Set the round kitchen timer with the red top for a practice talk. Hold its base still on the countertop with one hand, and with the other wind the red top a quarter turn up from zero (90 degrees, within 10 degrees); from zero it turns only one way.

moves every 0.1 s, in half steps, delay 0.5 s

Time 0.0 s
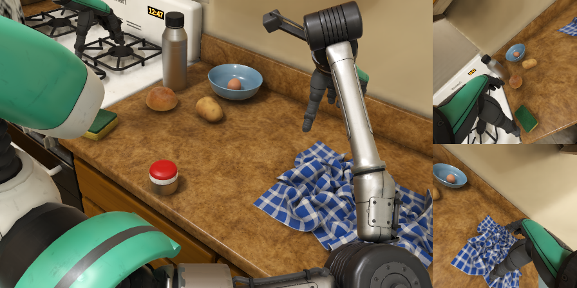C538 R555594398500600500561501579096t515488623i521606624m504606625r487607622l472604602e553598313 L440596454500600500439499421096t515512623i521394624m504394625r487393622l472396602e354594431

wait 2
Ri501500500r500489501l500498501
Ri502500500m501500500r500458494l502476507
Ri502500500m502500500r502437467l506446496
Rm502500500r503450448l507439468
Rl505462455
Rl501489465
Rl500500486
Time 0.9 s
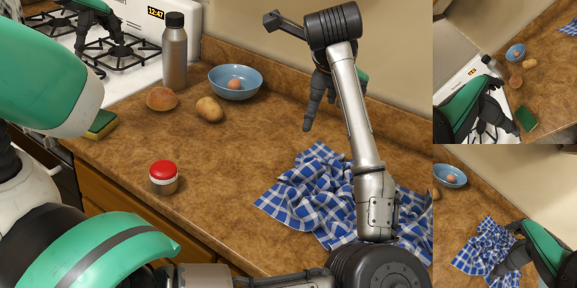C538 R555594398500600500561500579096t515488623i522605624m504606625r487599622l472602603e553598313 L440596454500600500439499421096t515512623i521394624m504394625r487393622l472396602e354594431

Rr500501495l501500495
Rl501501497
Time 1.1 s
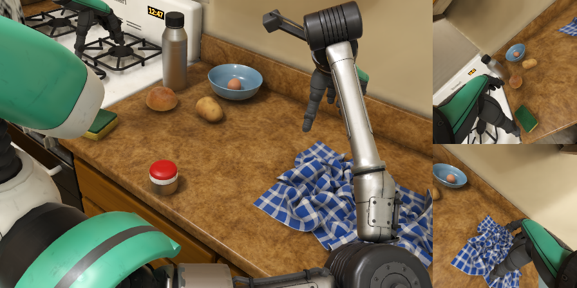C538 R555594398500600500561500579096t515488623i523605624m505606625r488549602l476562605e553598313 L440596454499600500439499421096t515512623i521394624m504394625r487393622l472396602e354594431

Rr500500498l501500499 Li501500500r500511501l500502501
Rr500500499l500501499 Li502500500m501500500r500542494l502524507
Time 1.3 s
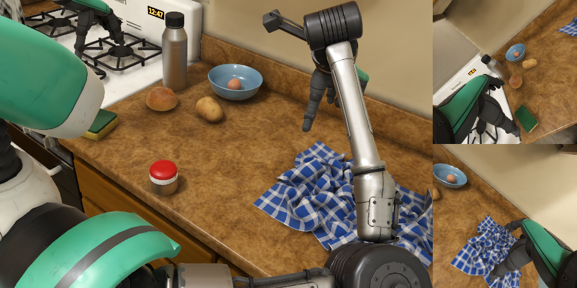C538 R555594398500600500561500579096t515488623i523606624m506606625r490539572l479537570e553598313 L440596454499600500439499421096t515512623i521394624m504394625r487393622l472396602e354594431

Li502500500m502500500r502563467l506554496
Lr503550448l507561468
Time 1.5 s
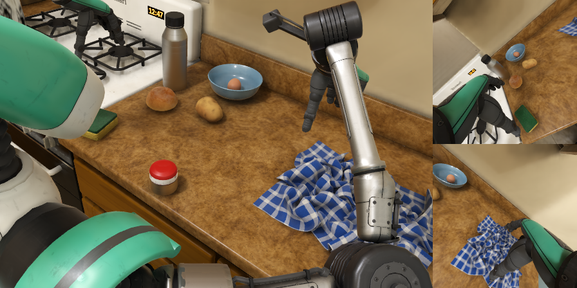C538 R555594398500600500561500579096t515488623i523606624m506606625r490539571l478538563e553598313 L440596454499600500439499421096t515512623i521394624m504394625r487393622l472396602e354594431

Ll505538455
Ll501510466
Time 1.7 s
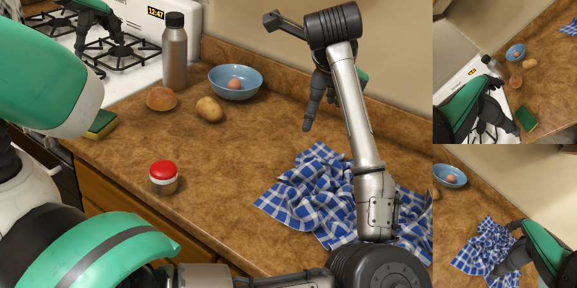C538 R555594398500600500561500579096t515488623i523606624m506606625r490540567l479538561e553598313 L440596454499600500439499421096t515512623i521394624m504394625r487393622l472396602e354594431

Ll500499484
Ri500498501 Li501502501r500499495
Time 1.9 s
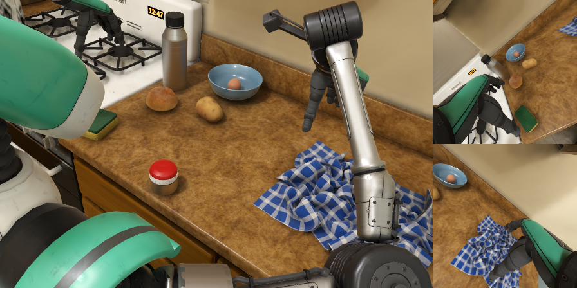C538 R555594398500600500561500579096t515488623i523606624m506606625r490540567l479538561e553598313 L440596454499600500439499421096t515512623i522395624m504394625r487411622l472403606e354594431

R492502502501498502500t500505501i500492501m500495500 L504500494500502500500t500494501i501508501m500506500l501500497
R479504503503496505500 L511502486500504500500t500489501i500507501m500512500
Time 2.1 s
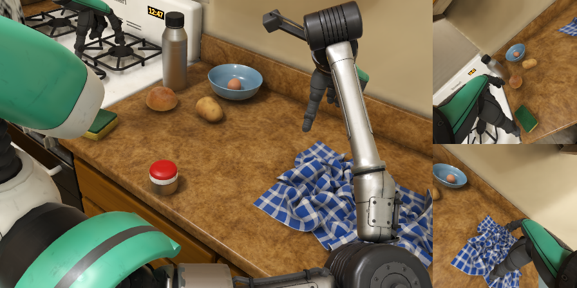C538 R555594398500600500561500579096t515488623i523606624m506606625r490540566l479539560e553598313 L440596454499600500439499421096t515512623i523394624m506394625r489457590l477451597e354594431

R457512507504492513500t500504501m500495500 L526508470500510500500t500492501i500505500m500511500r500500499
R433520512507486523500t500505501i501498500m500495500 L540514454500514500500t500494500i500504500m500505500
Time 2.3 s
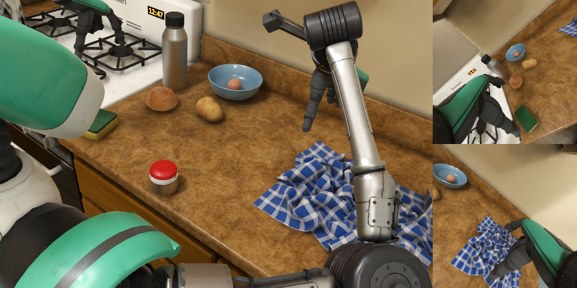C538 R555594398500600500561500579096t515488623i523606624m506606625r490540566l479539560e553598313 L440596454499600500439499421096t515512623i523394624m506394625r490460571l478462564e354594431

R421526516508482527500t500505500m500495500 L548516444500518500500t500499500i500502500
R419530516508480527500t500509502i500496501r500500499l500500499 L551516440500520500500t500491501i500503501m500504500r500500499l500499499
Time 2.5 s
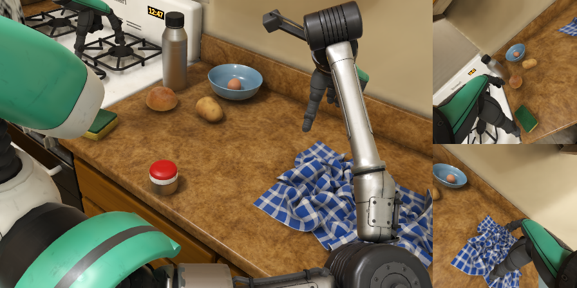C538 R555594398499600500561500579096t515488623i523604625m506606625r490540566l479539560e553598313 L440596454499600500439499421096t515512623i524396625m506394625r490460568l479461561e354594432

R423532515509480529500t500501500i500499500 L551518440500522500500t500499500i500502500m500501500r499500500
R425534514509482529500t500505501i500497500m500496500 L550522443499522498500t500493500i500503500m500503500r500500499l500500499
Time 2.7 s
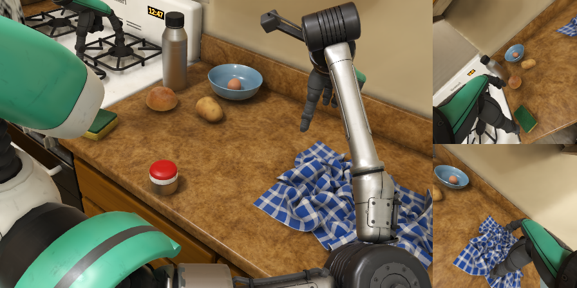C538 R552595399497600501559501581093t515492624i523598625m506602625r490540566l479539560e553599313 L442597452499600500437499422087t515504624i524402626m506403625r490459566l479461560e356594432

R428536512508482530500t500513500i500494500m500492500r500500497l500500498 L550522443499524498500t500502499i500501499m500499500r500500501l500500501
R431538513508482530500t500499500i500501500m500499500r500500501l500500501 L548524442500524500500e536500514
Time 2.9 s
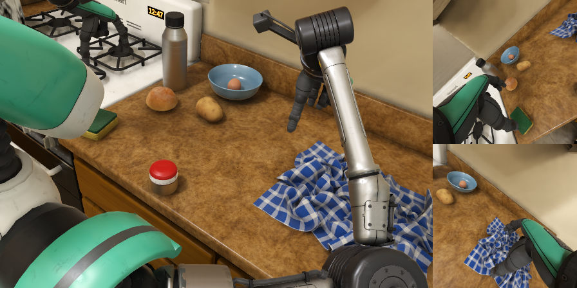C538 R544598401487599503554504584088t515495625i524597625m506599625r490540566l479539560e553602314 L447599446499600500433499426082t515501624i524404626m506405625r490460566l479461560e359594434

R436542510509482529500t500494499i500504500m500504500r500500501l500500501 L548526444500526500500t500504500
R438546510509480529500 L547526444499526498500
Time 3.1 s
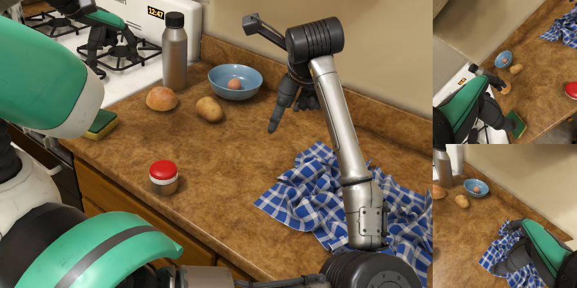C538 R537600402480598505549506587083t515498625i524596626m506597625r490540566l479539560e553604314 L451600441499600500429499430079t515500625i524405626m506406625r490460566l479461560e361594435

R444548509508482527500t500496499 L544530448499526498500r500500499
R447552510508482527500 L541532452500528500500
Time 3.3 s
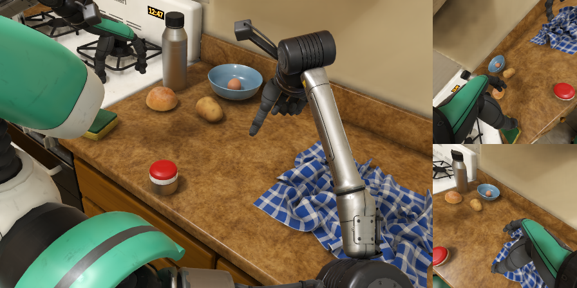C538 R526605404467594507540508591078t515501626i524593626m506595625r490540565l479539559e552610314 L458603433500600500422500438073t515496625i524407626m506408625r490460566l479461559e368595438

R451556508509482529500 L537532458500528500500
R452560507509482529500 L533534462499528498500
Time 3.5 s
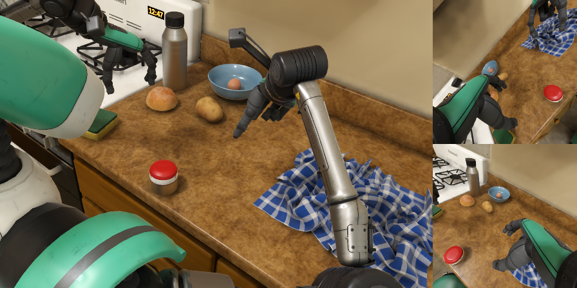C538 R518609406456590507533509594074t515504626i524593626m506593625r490540565l479539559e551615313 L463606427499600500416500446076t515498624i524407625m506407625r490460567l479461560e372595440

R457564507508482527500 L527536467499528498500
R461570506508482527500 L521538474500528500500
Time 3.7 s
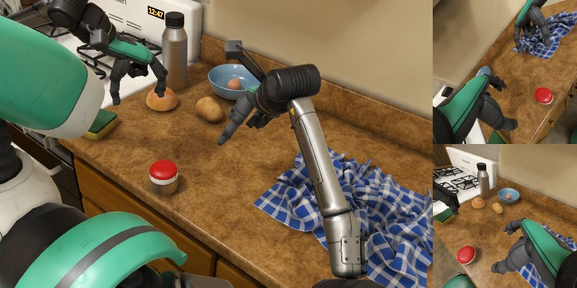C538 R511614407447584506525509597083t515498625i524596626m506596625r490540566l479539560e550620312 L468609421500600500411500454078t515500624i524407625m506407625r490460567l479461560e376597441

R469568504508484525500 L516538481500524500500
R477560502508486521500 L510532489499520498500
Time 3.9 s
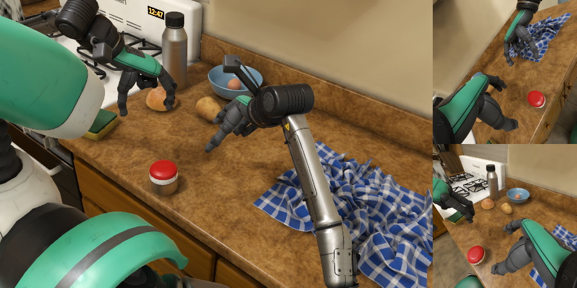C538 R505620408438578505517508598084t515498625i524596626m506597625r490540566l479539560e548626310 L473612416499600500407499464078t515500624i524407625m506407625r490460566l479461560e381598442

R485544501504490513500 L505524493499514498500
R491530500502496508500 L501518497500508500500
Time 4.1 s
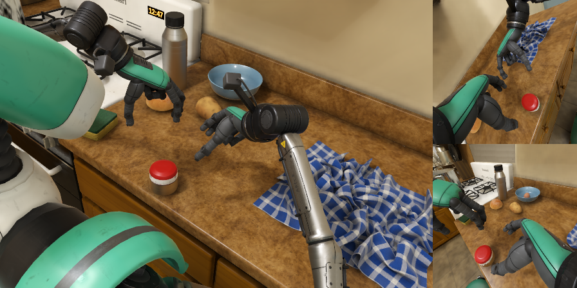C538 R500626408430571503510506599084t515498625i524596626m506597625r490540566l479539560e546632309 L476616412500600500403500474078t515500624i524407625m506407625r490460566l479461560e383601442

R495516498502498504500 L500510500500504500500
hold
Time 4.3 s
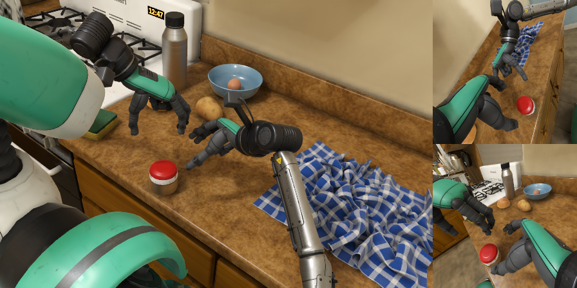C538 R496634409423564500502503600084t515498625i524596626m506597625r490540566l479539560e543638308 L479621410499600500401499485078t515500624i524407625m506407625r490460566l479461560e384603442

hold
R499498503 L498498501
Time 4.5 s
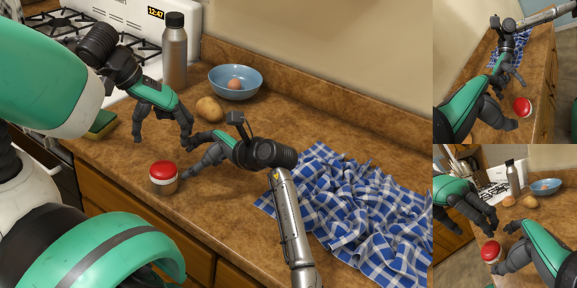C538 R494638409419559498498501600084t515498625i524596626m506597625r490540566l479539560e541640307 L479623409500600500401500490078t515500624i524407625m506407625r490460566l479461560e383604442

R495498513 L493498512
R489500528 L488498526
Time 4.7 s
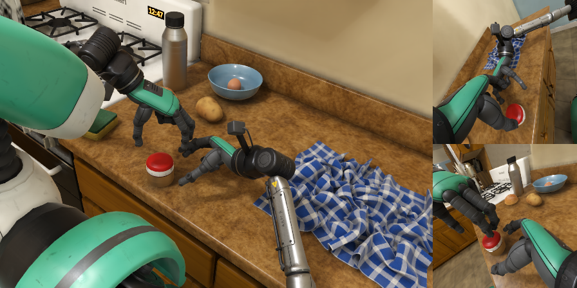C538 R493642409417556497496500600084t515498625i524596626m506597625r490540566l479539560e540643307 L480626409500600500400500494078t515500624i524407625m506407625r490460566l479461560e383606442

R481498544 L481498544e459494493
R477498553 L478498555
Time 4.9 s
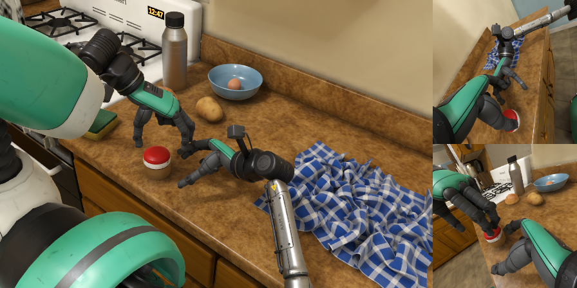C538 R493642409417556497496500600084t515497625i524596626m506597625r490540566l479539560e540643306 L480626409500600500400500494078t515500624i524407625m506407625r490460566l479461560e383606442

R479498543 L481498544
R486500527 L488500526
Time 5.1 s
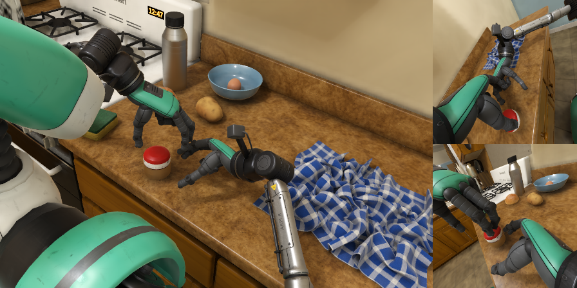C538 R492642409417556497496500600084t515497625i524596626m506597625r490540566l479539560e540643307 L480626409500600500400500494078t515500624i524407625m506407625r490460566l479461560e383606442

R496498511 L494498512
hold
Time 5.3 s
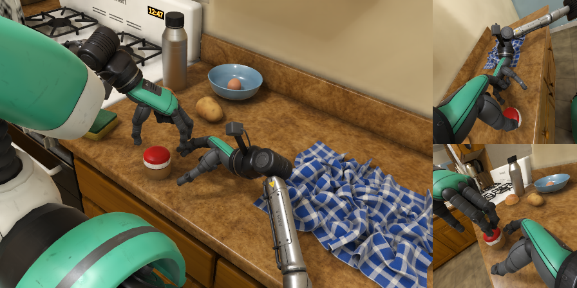C538 R491642413417556497496500600084t515497625i524596626m506597625r490540566l479539560e539643313 L478626412500600500400500494078t515500624i524407625m506407625r490460566l479461560e378605441

hold
hold
